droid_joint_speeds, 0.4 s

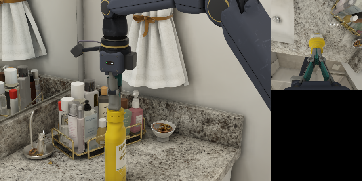R joints -3 32 -21 73 11 76 -31, 590 -83 218, 1 0 -100, 23 -97 0, 0. Camera 66 756 604, 46 -82 -34, -87 -49 1

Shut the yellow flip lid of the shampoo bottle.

[0.02, -0.07, -0.01, -0.22, -0.04, 0.29, 0.03, 0.55]
